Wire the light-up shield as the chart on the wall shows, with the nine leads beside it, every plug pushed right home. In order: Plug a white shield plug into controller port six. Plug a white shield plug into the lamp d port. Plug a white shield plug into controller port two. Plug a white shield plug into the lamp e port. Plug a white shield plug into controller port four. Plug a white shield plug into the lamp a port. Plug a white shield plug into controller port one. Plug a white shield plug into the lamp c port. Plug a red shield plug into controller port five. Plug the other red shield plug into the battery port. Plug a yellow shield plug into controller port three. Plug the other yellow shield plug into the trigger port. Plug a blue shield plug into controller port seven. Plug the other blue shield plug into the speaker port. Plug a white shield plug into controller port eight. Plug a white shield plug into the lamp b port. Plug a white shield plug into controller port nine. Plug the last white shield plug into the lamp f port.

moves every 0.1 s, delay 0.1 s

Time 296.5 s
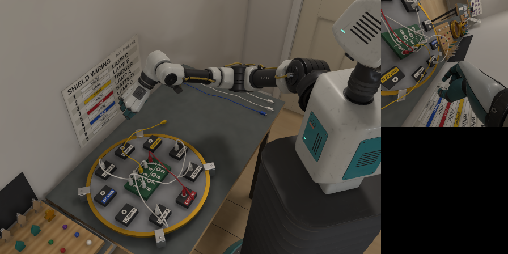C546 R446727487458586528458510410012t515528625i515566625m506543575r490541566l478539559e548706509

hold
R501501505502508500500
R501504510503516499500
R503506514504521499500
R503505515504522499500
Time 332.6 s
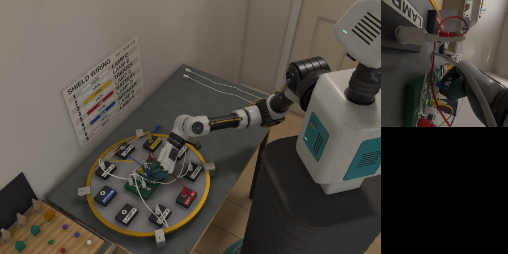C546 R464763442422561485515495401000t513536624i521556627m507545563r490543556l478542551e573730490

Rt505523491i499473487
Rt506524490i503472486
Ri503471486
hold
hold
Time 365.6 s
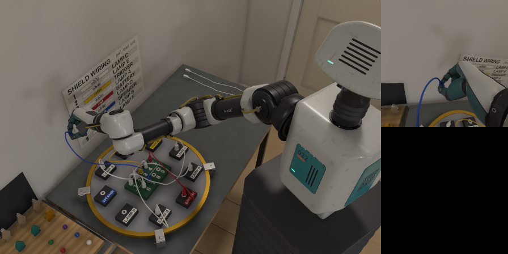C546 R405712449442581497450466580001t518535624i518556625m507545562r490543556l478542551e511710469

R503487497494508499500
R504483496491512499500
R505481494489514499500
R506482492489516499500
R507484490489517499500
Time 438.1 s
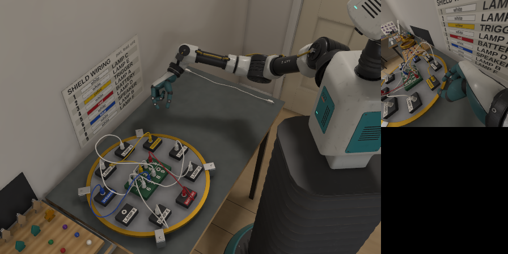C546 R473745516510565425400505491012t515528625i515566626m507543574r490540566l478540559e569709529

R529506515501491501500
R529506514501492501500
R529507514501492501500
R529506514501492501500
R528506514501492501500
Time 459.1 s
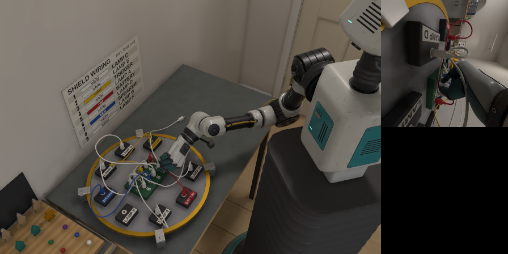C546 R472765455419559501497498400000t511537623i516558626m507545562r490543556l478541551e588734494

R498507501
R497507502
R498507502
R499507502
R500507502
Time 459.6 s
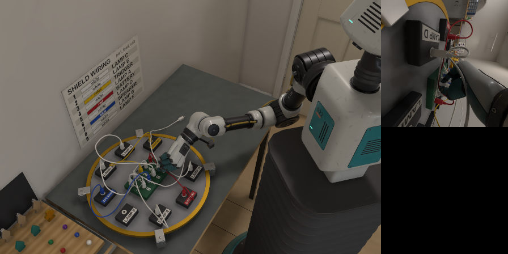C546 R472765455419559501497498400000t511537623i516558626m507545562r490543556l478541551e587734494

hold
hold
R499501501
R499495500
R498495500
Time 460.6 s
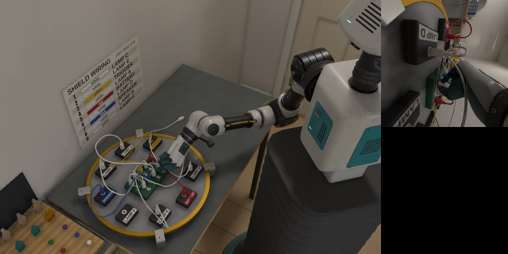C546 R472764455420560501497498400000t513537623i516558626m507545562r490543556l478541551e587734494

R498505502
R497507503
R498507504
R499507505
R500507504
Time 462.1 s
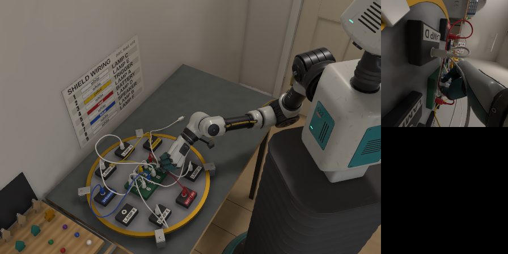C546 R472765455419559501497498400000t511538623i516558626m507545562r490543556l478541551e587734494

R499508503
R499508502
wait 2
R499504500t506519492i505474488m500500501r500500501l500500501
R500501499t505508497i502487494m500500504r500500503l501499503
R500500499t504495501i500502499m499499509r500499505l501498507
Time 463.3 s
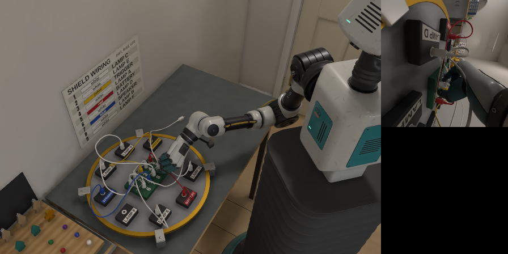C546 R472765455420560501497499400013t514527624i515566625m506544571r490542562l478539556e587734494

Rt502498500m500500502r500500502l500500502
Rt502499500m500500502
Rt502500500r500499501
Rt502501500r500499501l501500501
hold
Rt500502500i500498500r500499501
R500500499t500510498i501490498m500500498r500500499l500500498
Rt500503499i500497499m500499500r500500501l500500499
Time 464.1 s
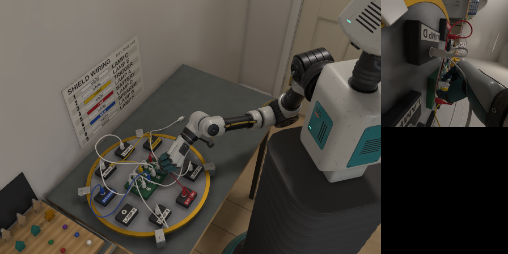C546 R472765455420560501497499400014t515526624i515566625m506544574r490540566l479539560e587734494

Rt501512497i501489497m500500498r500500498l500500498
Rt501500500i500499500m500500501r500500501l500500501
Rt501508498i501492498m500500498r500500498l500500499
Rt500494502i499506501m500500502r500500501l500500501
R500498500t500493503i499507502r500500501
Rt500491503i499508502
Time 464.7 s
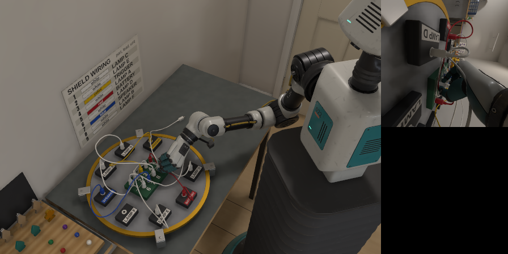C546 R472765455420560501497499400002t515534622i516560624m506543572r490540564l478539558e587734494

Ri500503501
R501498498i500499500
R502497498
R505494498t501499500
R508491499t501500500
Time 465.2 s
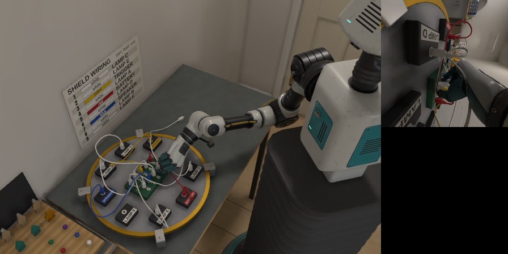C546 R472765455420560501497499400013t514526625i515565626m506543575r490540566l478539559e587734494

R511486499t501501500
R512480499t501502499
R511471499t500503499
R510464499
R507457499
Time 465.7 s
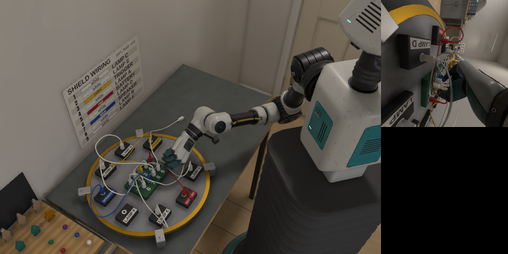C546 R477758455420560501497499400012t515528625i515565626m506543575r490540566l478539559e591732498

R505453499
R502448499
R500446499
R499448500t500499500i500501500
R499453501502500501500
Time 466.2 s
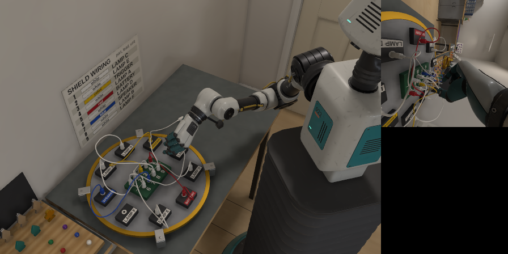C546 R479736455420560501497499400011t515529624i515565626m506543575r490540566l478539559e586724511

R499463502503501501500
R499474502504501501500t500499500i500501500
R499485502t500499500
R500494502503500500500
R500499501
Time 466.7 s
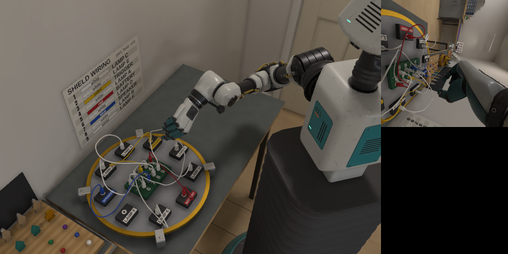C546 R479720457419559504496503400013t515527624i515566626m506543575r490540566l478539559e578713522

hold
hold
hold
B499499503
B495498511
B489495523
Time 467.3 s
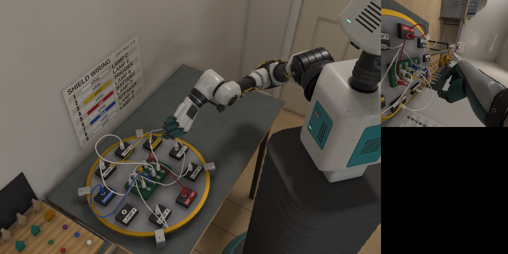C546 R479720458419559505497504400013t515527624i515566626m506543575r490540566l478539559e578712523

R501499499 B483491537
B478488549
B473486559
B469483567
B467481574
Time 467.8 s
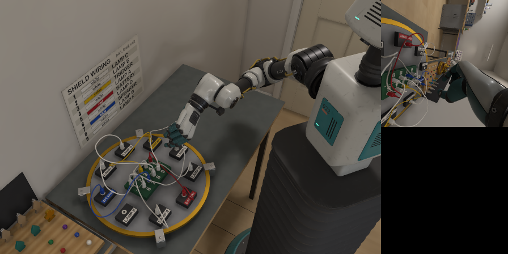C546 R482721447420559494510504401013t515527624i515566626m506543575r490540566l478539559e571712526

B465480579
B464480582
B464480582
B465480580
B466480577
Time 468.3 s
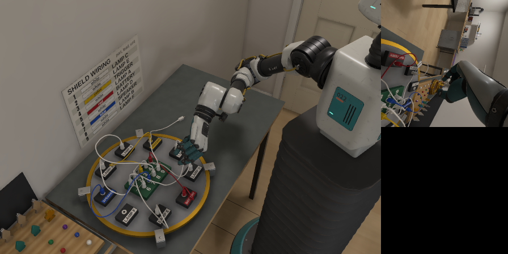C546 R493720428424559472537504407013t515527624i515566626m506543575r490540566l478539559e557712528

B469482569
B472485562
B476488552
B481490541
B487493530
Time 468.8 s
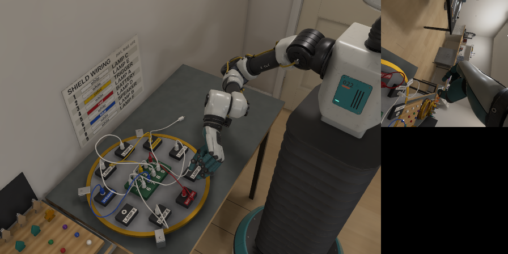C546 R505720415433559455558504419013t515527624i515566626m506544575r490540566l478539559e544712527

B493496517
hold
hold
hold
hold
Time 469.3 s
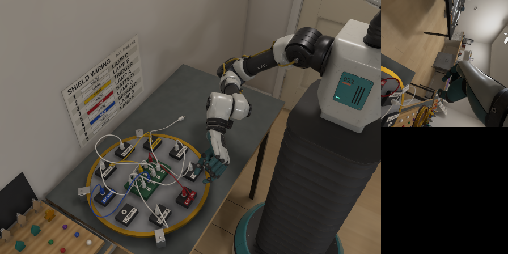C546 R509721412436559451563504422013t515527624i515566626m506544575r490540566l478539559e541713526

hold
R500499500501501499500
R499500501502502498500
R497501502504505496500
R495503504506507494500
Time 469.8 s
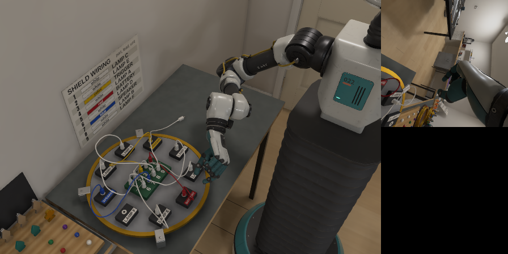C546 R509721412436560452562504422013t515527624i515566626m506544575r490540566l478539559e541712526

R493503507508510492500
R491504510510513491500
R491504513511515490500
R492503514511516490500
R493502516511516490500
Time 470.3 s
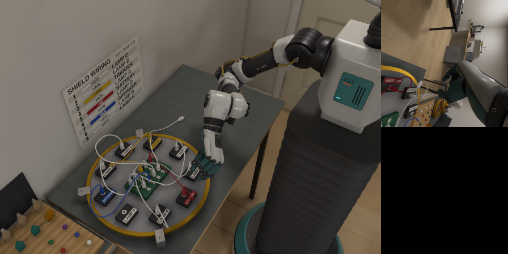C546 R505723417438573471549508413013t515527624i515566626m506544575r490540566l478539559e539713522

R493502518511517491500
R494502520511518492500
R495501521510518493500
R496501521510518494500
R496501523510519495500
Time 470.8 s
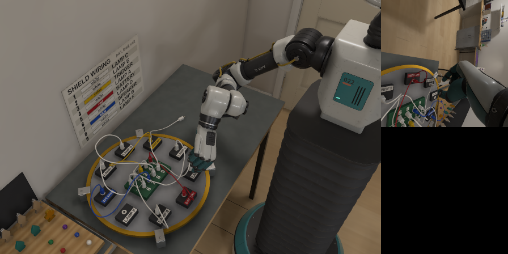C546 R502725428446584501525517405013t515527624i515566626m506544575r490540566l478539559e536713518

R498502524509520495500
R499502526509520496500
R500503527509520497500
R500504527509520498500
R501505528509520499500
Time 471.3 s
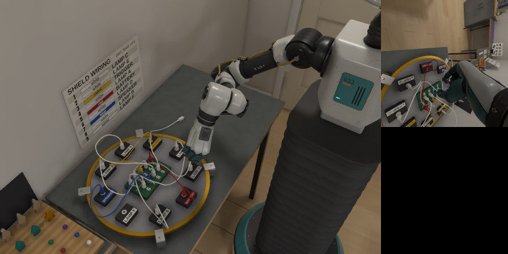C546 R501727441457586528497530405013t515527624i515566626m506544575r490540566l478539559e535711519

R502507529509520500500
R503508530508520500500
R504510530507521501500
R505512531507521502500
R506515531507521502500
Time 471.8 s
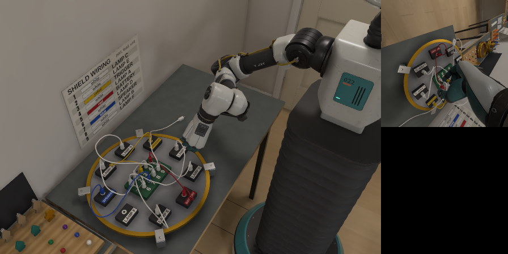C546 R502730456471581551468542415013t515527624i515566626m506544575r490540566l478539559e535707525

R506516533508521503500
R505517534508520503500e501479523
R506521535507520504500e498472526
R506523537507520505500e495465527
R507526538506520505500e495467523
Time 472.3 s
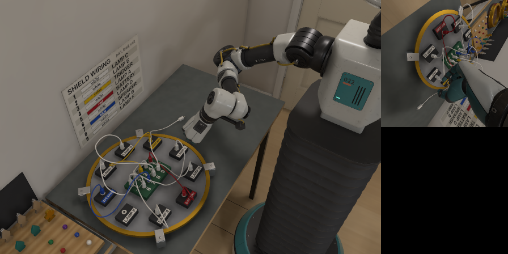C546 R505738473487573567440548436013t515527624i515566626m506544575r490540566l478539559e538701534

R506527540507521506500e496466520
R506530543506520506500e493464516
R506532546506520507500e502478515
R506532548506519508500e507486514
R505533551506520508500e504484512
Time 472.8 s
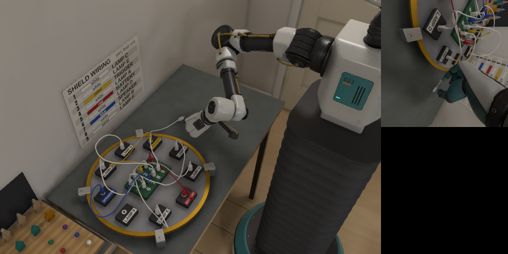C546 R508752493504566575419547464013t515527624i515566626m506544575r490540566l478539559e536687543

R503532553505519509500e497477508
R501530554504519509500e494476505
R499526553504519510500e495480503
R497522552503519510500e496485502
R494517547503519510500e497490501
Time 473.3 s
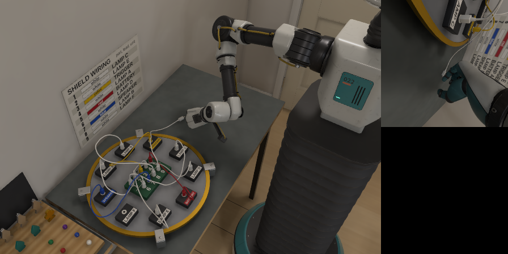C546 R510766519519562576407536494013t515527624i515566626m506544575r490540566l478539559e536678547

R492513542502519510500e497492500
R488509536501519511500e496495498
R486506531501518512500e494495496
R483502524500518512500
R482499518500519511500
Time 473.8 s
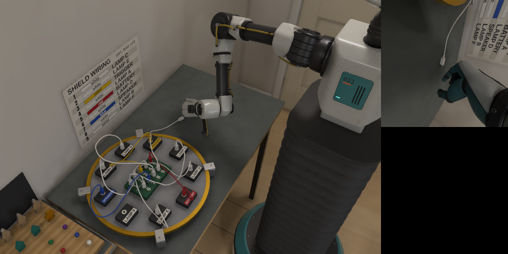C546 R506773538531564571405519524013t515527624i515566626m506544575r490540566l478539559e535674546

R480496510499519511500
R479493503498519511500
R478490496498519511500e495503494
R478488491497519510500e494503493
R479486486496519509500e493501491
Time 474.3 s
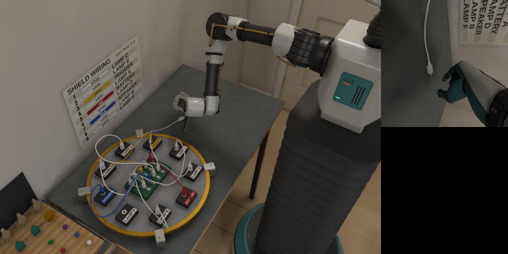C546 R497773543539571558415504552013t515527624i515566626m506544575r490540566l478539559e530673543

R480485482495518507500e492500491
R483485481495516506500e494502492
R486486483496513504500e497505495
R491489487497509503500e499505497
R495492491498506501500
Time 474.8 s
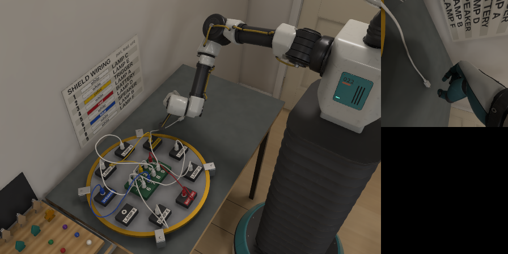C546 R488768535544580541432500573013t515527624i515566626m506544575r490540566l478539559e527674539

hold
R500496498
hold
hold
hold
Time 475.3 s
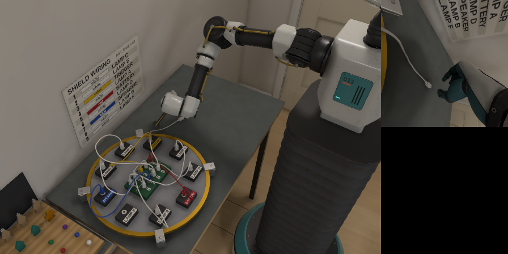C546 R486767532546581537436500577013t515527624i515566626m506544575r490540566l478539559e528676539

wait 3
R501499502
R501503503
R501511503502500499500
R504520503503500498500
R507525501503500497500
R507525501503500497500
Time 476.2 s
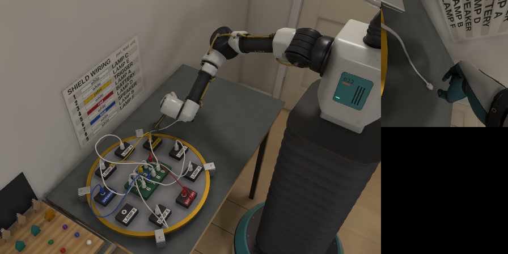C546 R486771534547580539436500577013t515527624i515566626m506544575r490540566l478539559e536692540

R505521499
R503517499
R501510498501499500500
R501505499
R501501499
